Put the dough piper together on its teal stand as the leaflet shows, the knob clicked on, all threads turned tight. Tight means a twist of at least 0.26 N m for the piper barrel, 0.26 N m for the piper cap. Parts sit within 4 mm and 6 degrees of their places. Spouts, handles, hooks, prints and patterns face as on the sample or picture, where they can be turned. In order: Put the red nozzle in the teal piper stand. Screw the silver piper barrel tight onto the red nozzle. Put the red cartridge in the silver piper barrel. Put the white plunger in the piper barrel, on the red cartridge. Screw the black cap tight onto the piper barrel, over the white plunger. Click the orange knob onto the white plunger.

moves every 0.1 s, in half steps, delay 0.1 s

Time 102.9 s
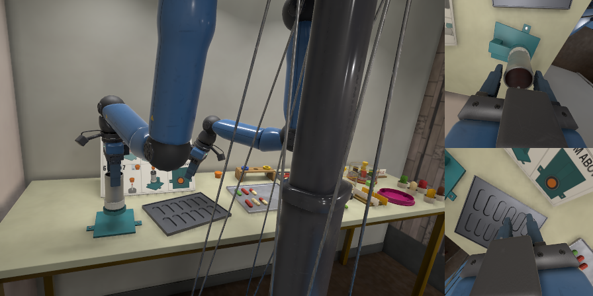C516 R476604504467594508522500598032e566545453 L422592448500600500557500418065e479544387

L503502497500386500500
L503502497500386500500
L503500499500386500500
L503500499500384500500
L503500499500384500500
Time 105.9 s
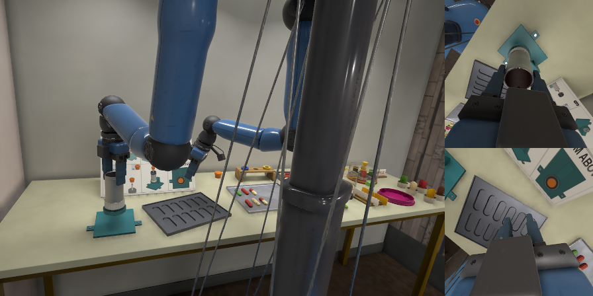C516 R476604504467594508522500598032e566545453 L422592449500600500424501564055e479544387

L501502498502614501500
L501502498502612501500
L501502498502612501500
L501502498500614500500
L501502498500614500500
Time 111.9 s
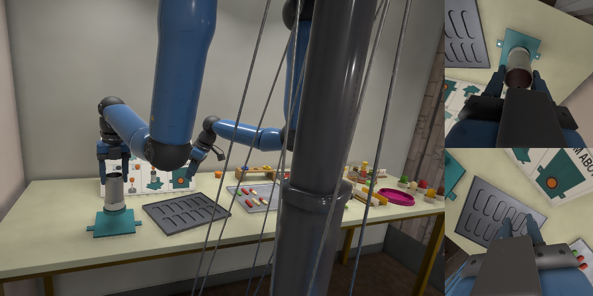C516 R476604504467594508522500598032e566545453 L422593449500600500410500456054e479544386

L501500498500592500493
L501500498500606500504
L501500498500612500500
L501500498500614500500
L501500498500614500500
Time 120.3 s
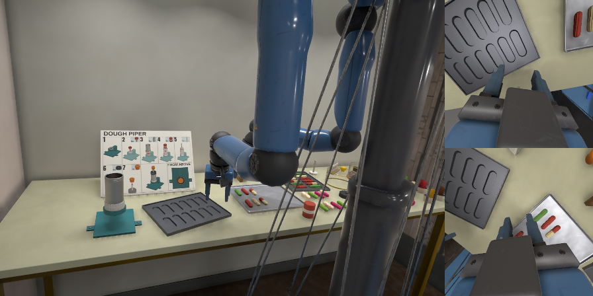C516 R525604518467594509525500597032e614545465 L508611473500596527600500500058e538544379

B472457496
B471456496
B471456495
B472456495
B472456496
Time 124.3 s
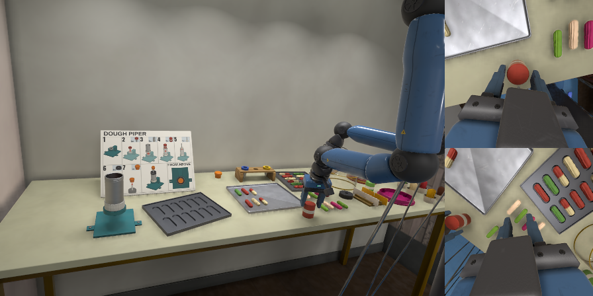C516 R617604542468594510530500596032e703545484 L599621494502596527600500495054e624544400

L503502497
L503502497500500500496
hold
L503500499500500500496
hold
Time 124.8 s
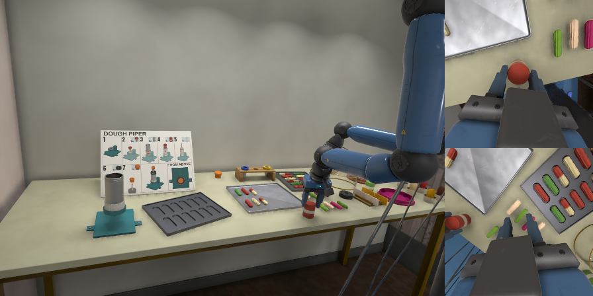C516 R617604542468594510530500596032e703545484 L599621493502596527600500495044e624544400

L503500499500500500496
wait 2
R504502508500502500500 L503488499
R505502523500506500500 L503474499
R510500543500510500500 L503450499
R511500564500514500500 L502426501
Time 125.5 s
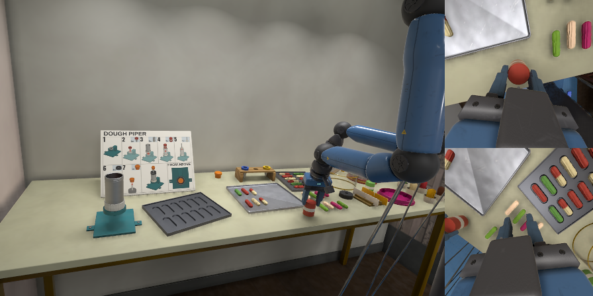C516 R618604544468594511532500595032e702545484 L599618494502596527600499495044e624544400

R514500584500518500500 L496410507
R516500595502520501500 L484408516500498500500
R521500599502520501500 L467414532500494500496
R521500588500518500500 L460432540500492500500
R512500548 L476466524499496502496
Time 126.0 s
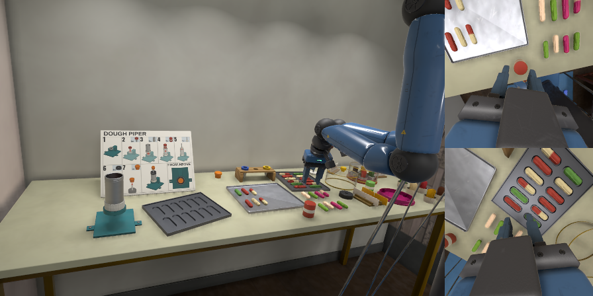C516 R622604567469594516547500588032e694545493 L595594497501596528600499497040e624545403

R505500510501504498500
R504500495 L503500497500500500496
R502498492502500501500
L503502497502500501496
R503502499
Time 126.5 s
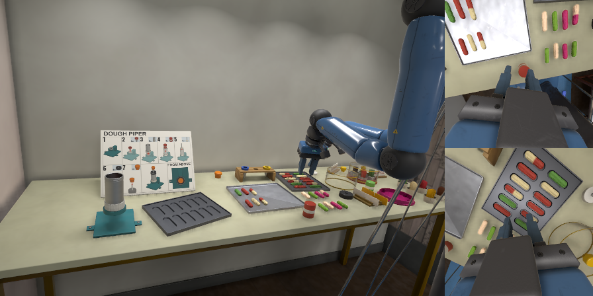C516 R623604573471594517551500586032e691545496 L592590501501596527600500499032e622545407

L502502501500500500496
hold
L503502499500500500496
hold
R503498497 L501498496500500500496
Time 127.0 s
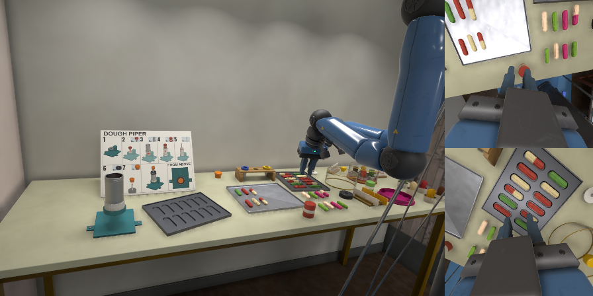C516 R623604574471594517551500586032e691545496 L591590501501596527600500499020e622545407

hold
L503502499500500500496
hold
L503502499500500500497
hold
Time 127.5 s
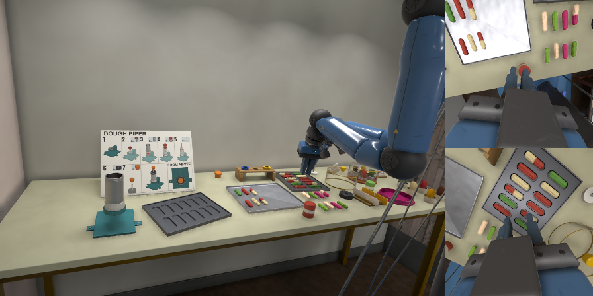C516 R623604574471594517551500586032e691545496 L591590501501596527600499499012e622545407

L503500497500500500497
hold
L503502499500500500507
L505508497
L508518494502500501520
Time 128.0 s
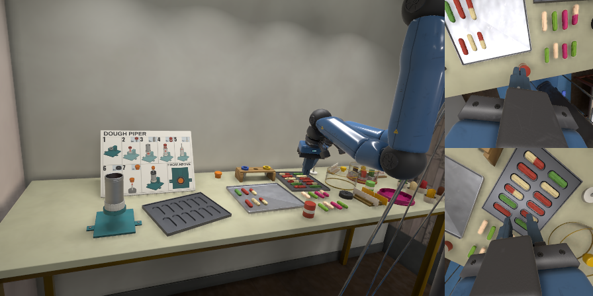C516 R623604574471594517551500586032e691545496 L591590501501596527600499499001e622545407

L514532488
L518546483499502502536
L521554479
L523556480500502500523
L523556480
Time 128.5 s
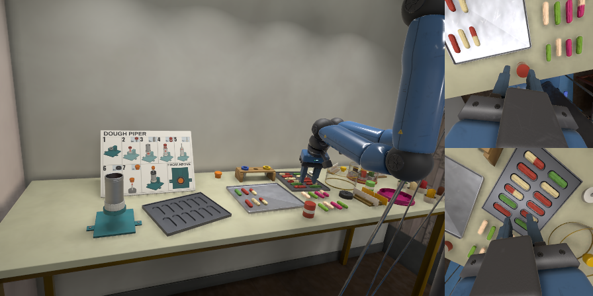C516 R623604574471594517551500586032e691545496 L595599498501596527600500498037e624545403

L521552481502502501507
L517540484
L512528489
L506514494
hold
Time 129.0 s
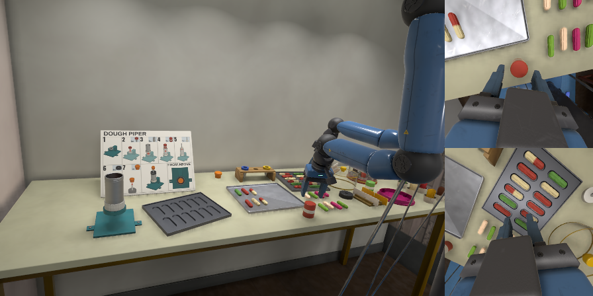C516 R623604574471594517551500586032e691545496 L599611494501596528600500497058e625544398

hold
L504510499
L506522500
L506534502
L504540501
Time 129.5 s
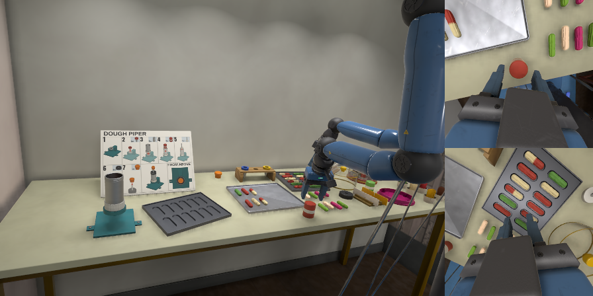C516 R623604574471594517551500586032e691545496 L599613494501596528600500497058e625544398

L504534499
L503524499
L503514499
hold
hold
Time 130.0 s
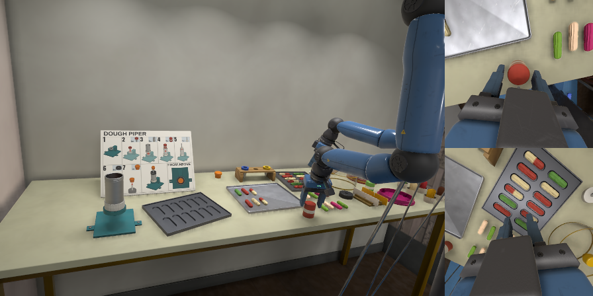C516 R623604574471594517551500586032e691545496 L599621494501596528600500497058e624544400

L503500497500500500496
hold
hold
L503502499500500500496
hold
L503502499500500500496
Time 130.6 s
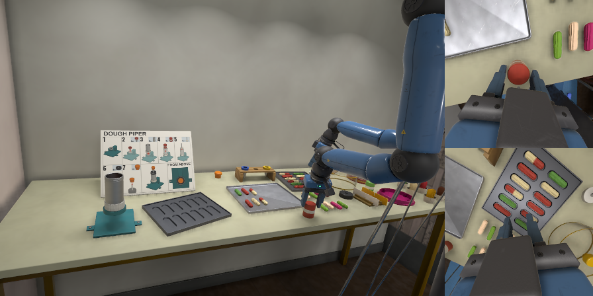C516 R623604574471594517551500586032e691545496 L599621494501596528600500496051e624544400

hold
L503502499500500500496
hold
L503502499500500500496
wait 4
R505498506500502500500 L503490497
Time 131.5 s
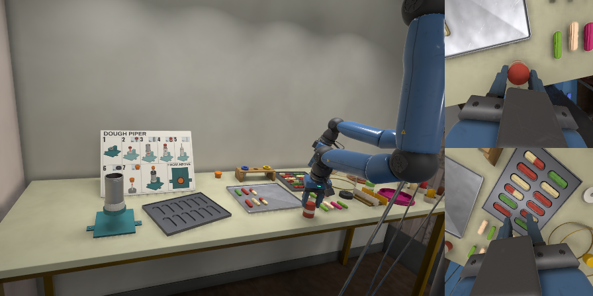C516 R623604574471594517551500586032e691545496 L599621494501596528600500496044e624544400

R509498518500504500500 L503474497
R518498537500508500500 L504448499
R526500558500512500500 L502426501
R534500580502516501500 L493412508499498502500
R540500592502518501500 L484406518
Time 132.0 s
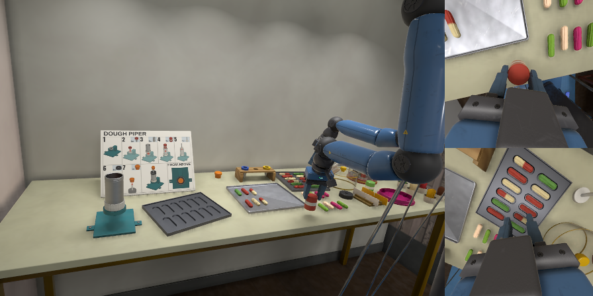C516 R626603582472594519556500583032e689544500 L599610494501596528600500497044e625544398

R543500597500520500500 L467410532500494500500
R542500599500520500500 L452420546500492500500
R540500599500520500500 L443424554500490500500
R540500594500520500500 L444426552500490500500
R539498583500518500500 L448432545500492500500
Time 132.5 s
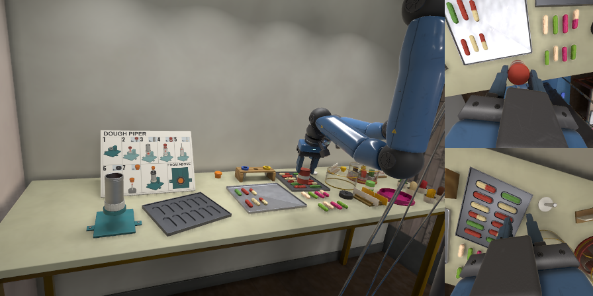C516 R637603609475594524570500572032e685540518 L589586504500596528600500502044e621545411

R533498569503516499500 L457442537500494500500
R525496548503512499500 L471458526501494503500
R517496526500506500500 L485476514
L495490503
hold
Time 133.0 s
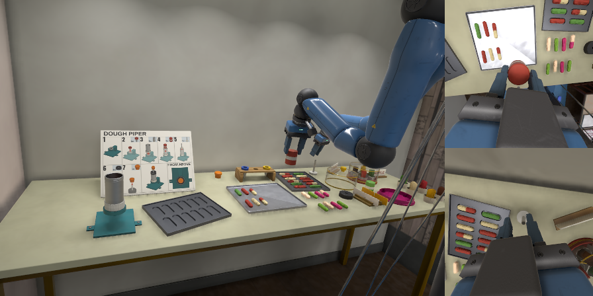C516 R644603627478594526578500562032e683533532 L578573513497596528600500508044e615544425

L503500499
hold
R503500499
hold
hold
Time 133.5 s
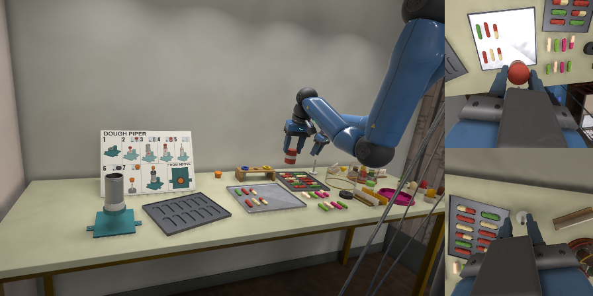C516 R644603627478594527578500562032e683533532 L578572513497596528600500508044e614544426

L503502497
hold
hold
L503500499
hold
R506504494
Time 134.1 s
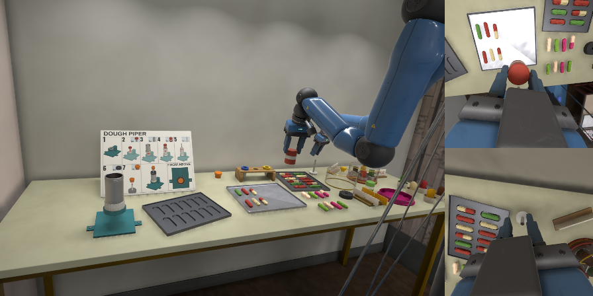C516 R644603627478594527578500562032e683533533 L578573513497596528600500508044e614544426

R509510490
R514520490
R514534490
R511544491
R506544494
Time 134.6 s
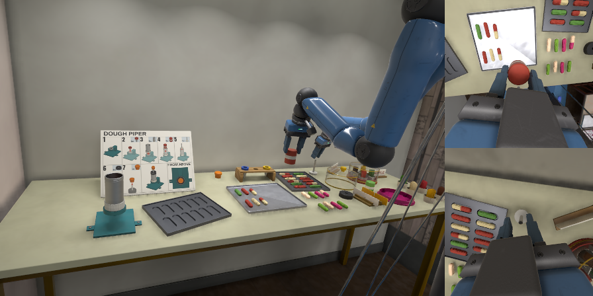C516 R646608625479594526578500563032e684533532 L578573513497596528600500508044e614544426

R504536495
R504526495
R504514493
R504502495
hold
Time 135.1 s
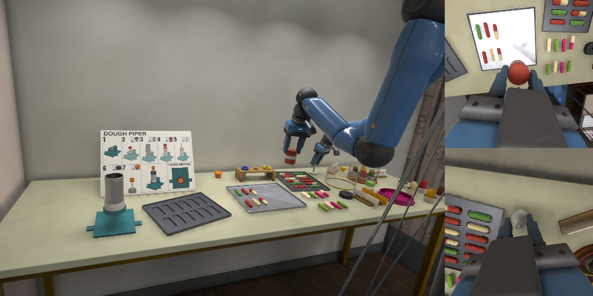C516 R646618625478594526578500563032e683531535 L578573514497596528600500508044e614544426

hold
R502496494500502500475
hold
hold
R504498493
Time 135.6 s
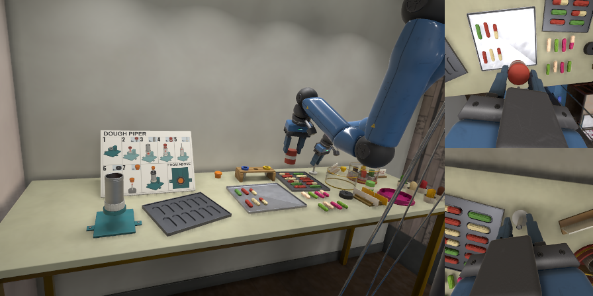C516 R646617625479594527579500562032e683531535 L578573513497596528600500508044e614544426

hold
hold
hold
hold
R504496495502500501496
hold
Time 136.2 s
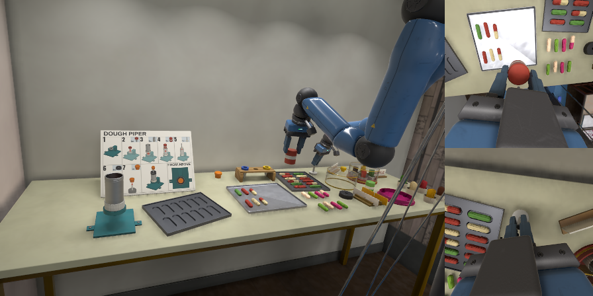C516 R646618625479594527579500562010e683531535 L578573513497596528600500508044e614544426

hold
hold
R504488495 L503494497
R501476496 L503488497
R501460496 L503486499
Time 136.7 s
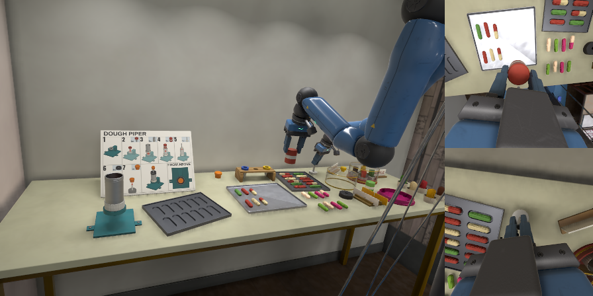C516 R646616625479594527579500562010e683532534 L578572513497596528600500508044e614544426

R504442495 L503488499
R503424497 L503492497
R503412499
R501408498
R503410499
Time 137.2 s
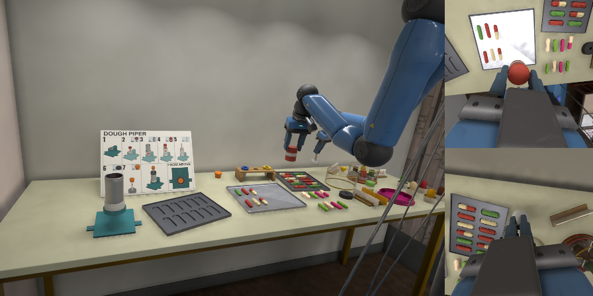C516 R646597625479594527579500562010e685535530 L578569513497596528600500508044e614544427

R503420499
R503434499
R503454497
R503474497
R503488499
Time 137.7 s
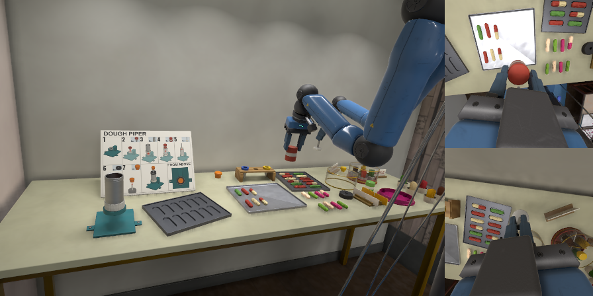C516 R646579625479594527579500562010e685535530 L578570513497596528600500508044e614544427

hold
hold
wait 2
B501503500
B504509500
B507516501
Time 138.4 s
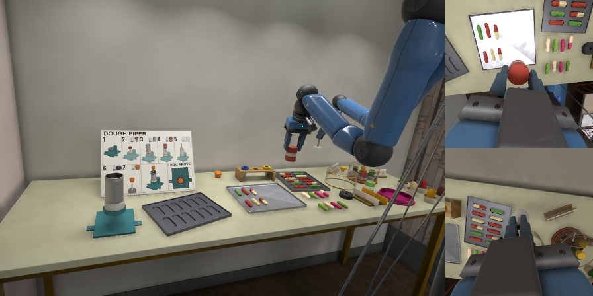C516 R646578625479594527579500562010e684534530 L578570513497596528600500508044e614544427

L497502495501500498500 B510522501
R494498494 B513528501
B516534501
B518539501
B520543501
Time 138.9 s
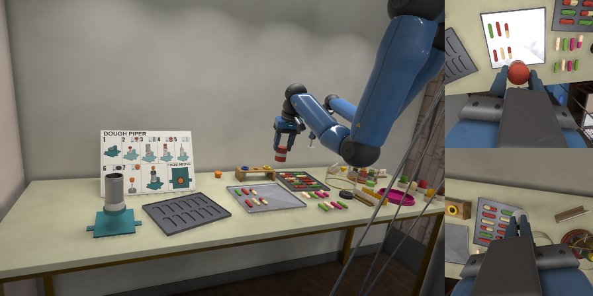C516 R632578620478594527578500562010e671534525 L564570508498596528600500509044e600544422

B522547502
B523552502
B525556502
B527559502
B528561502
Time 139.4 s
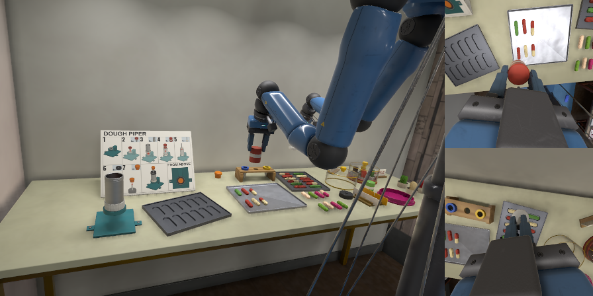C516 R603579610478594527578500563010e642534515 L536569497497596528600500509044e572544411

B529563502
B529564503
B529565503
B529565502
B530564502
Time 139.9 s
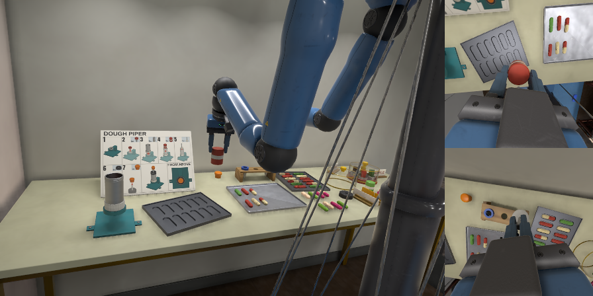C516 R565579596478594527577500563010e605534501 L499570482497596528599500510044e537544396

B529563502
B528561502
B527559502
B525556502
B524552502
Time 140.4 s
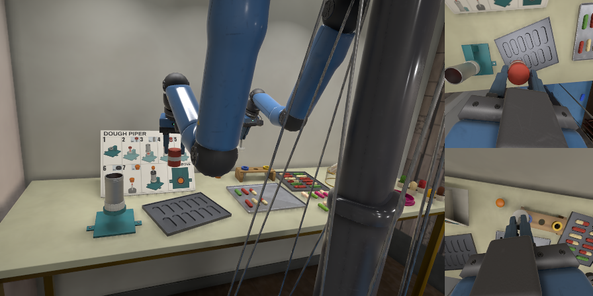C516 R528578582478594527577500564010e569534487 L463570468497596528599500511044e501544382

B522548502
B520543502
B517538501
B515533501
B513528501
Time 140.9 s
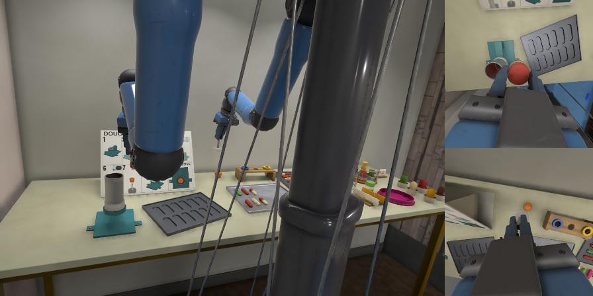C516 R500578571478594527576500564010e543534477 L436570456497596528599499512044e475544371

B510522501
B507516501
B504509500
hold
hold
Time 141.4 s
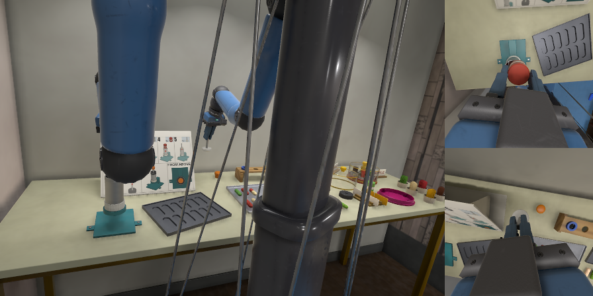C516 R488578566478594527576500565010e531534472 L425570451497596528599499512044e464544367

hold
hold
hold
hold
R500498494 L494504486500498500500
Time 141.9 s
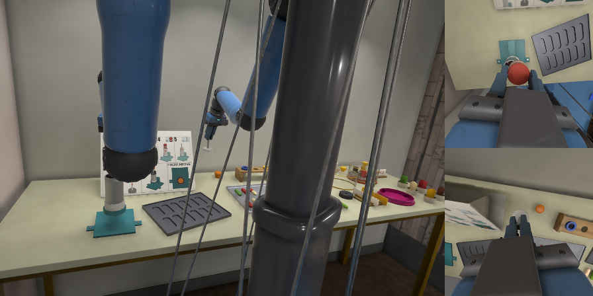C516 R490579567478594526576500565010e531534472 L426570452497596527599500512044e464544367

L490508478500496500500
L489512476500494500500
L488512477500494500500
L494508486
hold
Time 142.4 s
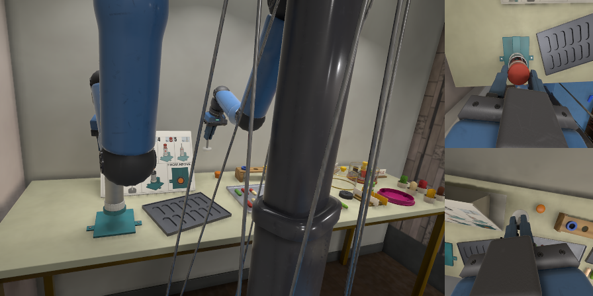C516 R489578566478594526576500565010e531535472 L422572447496596527599499516044e465544364

hold
hold
hold
hold
L505498497
hold
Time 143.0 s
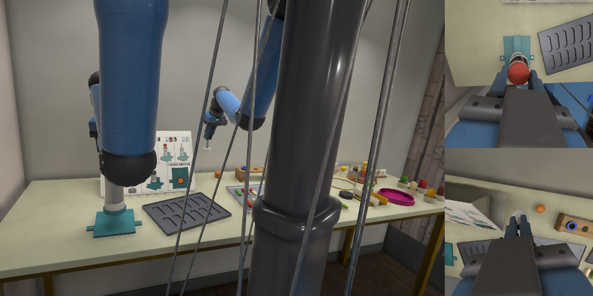C516 R489578566478594526576500565010e531535472 L422572447496596527599499516044e465544363

hold
hold
L503506503
L506514508
L506528506
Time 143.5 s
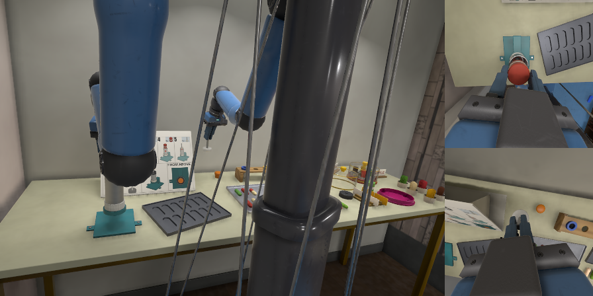C516 R489578566478594526576500565010e531535472 L422573448496596527599499516044e465544363

L504542501
L503546499
L503542497
L503532497
L503522497
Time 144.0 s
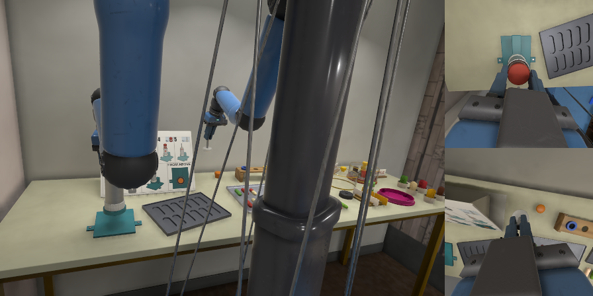C516 R489578566478594526576500565010e531535472 L422584449496596527599499516044e466545362

L503510497
hold
L503500499
hold
L503500499502500501516
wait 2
